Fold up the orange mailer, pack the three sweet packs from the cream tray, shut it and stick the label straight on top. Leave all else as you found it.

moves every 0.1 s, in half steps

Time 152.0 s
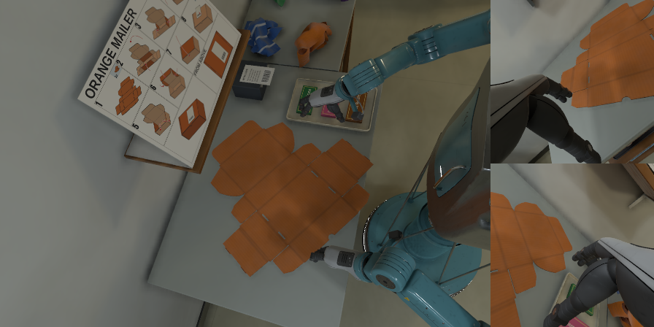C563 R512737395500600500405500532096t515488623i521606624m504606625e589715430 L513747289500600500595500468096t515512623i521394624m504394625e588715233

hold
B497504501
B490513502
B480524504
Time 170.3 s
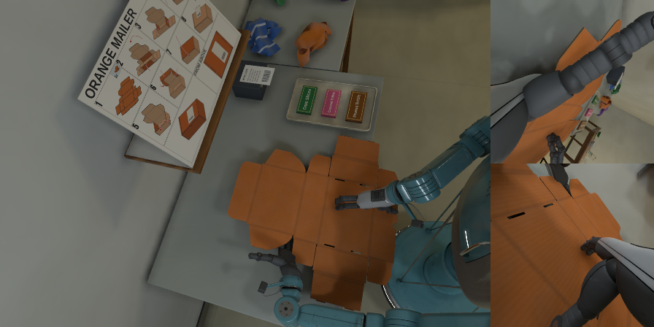C563 R539776329494600501401494513096t515464607i521630607m504631607e622749371 L484754314532461586525415453096t622499532i524373613m504373621e544732246

R518506428498490494500 Li500493495
R508520442500494496500 Li500500499
R499530454500496498500 Li499506504
R495532466
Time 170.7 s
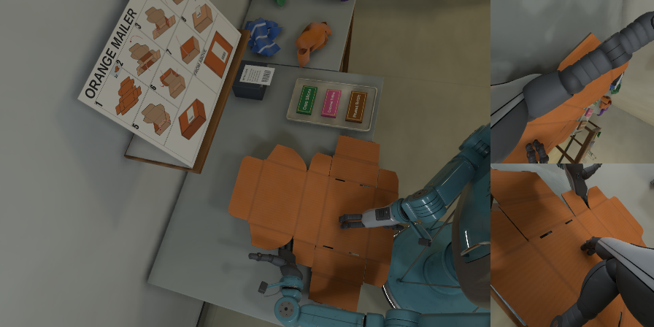C563 R541779318495600501401494509096t516464607i521630607m501633606e620749364 L484754314532461586525415453096t622499532i523376615m504373621e544732246

R497526480m503497503
hold
Rm505494505
Rm506493505
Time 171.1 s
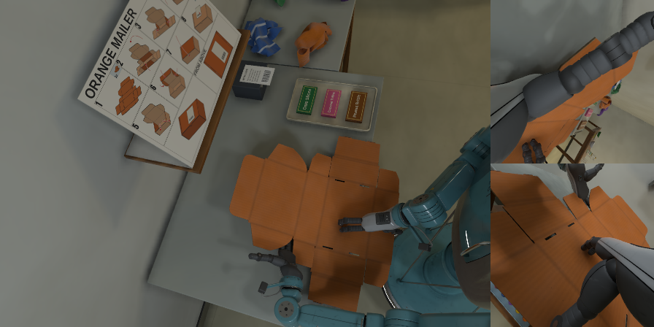C563 R540781316492600501401492510096t516464607i520630607m500634605e620750363 L484754314532461586524415453096t622499532i522378616m504373621e544732246

Ri501500500m506492506 L502498500502500504500
Rm507491506 L516498496504508516500
Rm507491507 L532496491505514528500
Rm506490507 L542494487507518534500
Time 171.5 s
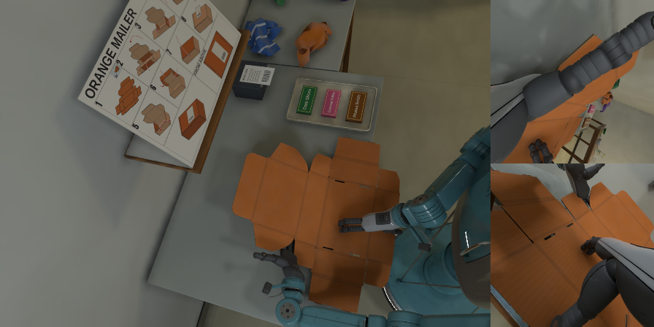C563 R540781316492600501401492510096t516464607i521630607m504632607e620750363 L488753312543464583533421449096t622499532i523378616m504373621e545733245

Rm506491506 L544494487509520536500
Rm505491505 L540498489507522536500
Rm505492505 L536504489507522534500
Rm504492505 L532508489505524534500
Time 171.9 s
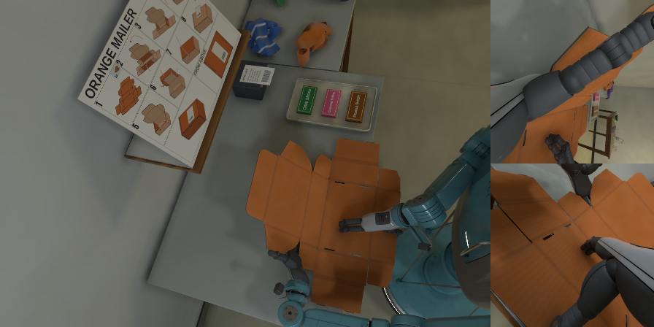C563 R540781316493600501401493510096t516464606i521630607m505630609e620750363 L497754309563474574544434439096t622499532i523378616m504373621e547735243

L530510491505524534500
L530510491505522536500
Rt499500500m503493504 L530512491507522536500
L528512489509522536500
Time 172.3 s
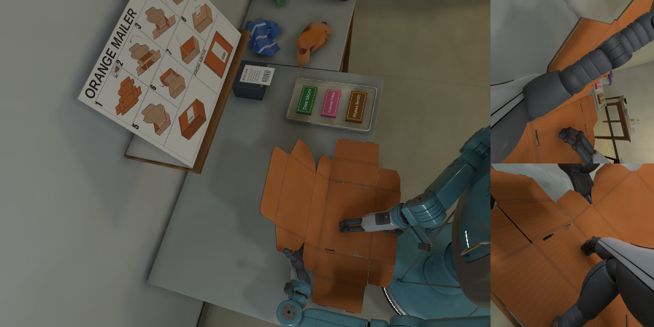C563 R540781316493600501401493509096t515463606i521630607m505630609e620750363 L503756306578490562550449430096t622499532i523378616m504373621e546734242

L526512489511520534500
Rm503494503 L526514489513518534500
Rm502494503 L526516487515516536500
L524516487515516536500
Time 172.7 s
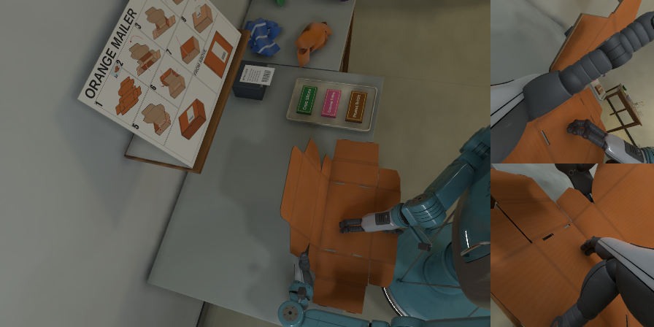C563 R540781316494600501401494509096t515463606i521630607m505629609e620750363 L508759303584506553552471420096t622499532i524377615m504373621e547734242

L522518489515514536500
L520518489513514536500
Rt501501500m501495502 L518518489511516536500
L516520488511518536500
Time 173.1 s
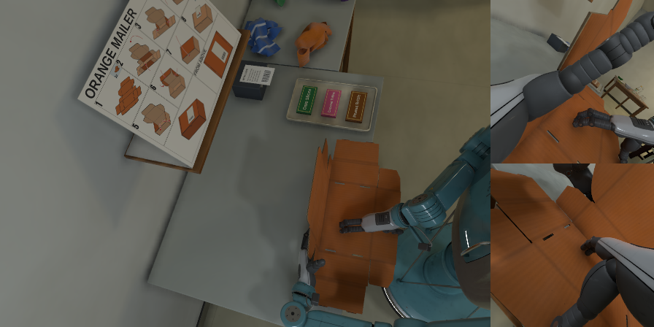C563 R540781316494600501401494509096t515463606i521630607m505629609e620750363 L511762302585522547550490414096t622499532i524376615m504373621e548735241

R500510502t501501501m501496502 L514520488509516536500
Rm501496503 L514520488509516536500
L516522488509516538500
L516522488509516538500
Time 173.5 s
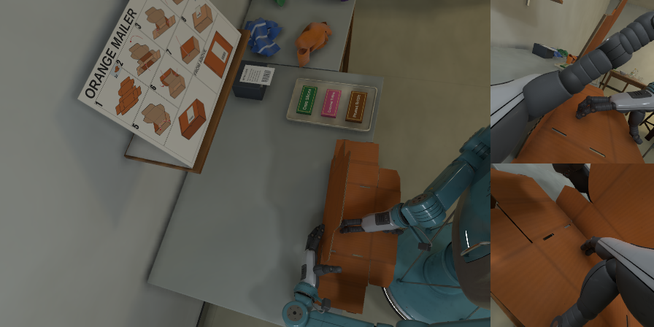C563 R540781316494600501401494509096t515463606i521630607m505629608e620750363 L513767299580545540539512409096t622499532i524376615m504373621e549736240

L514524490507514538500
Rt500501501m500497503 L516528490507512538500
L516530488505512538500
L518530489501512538500
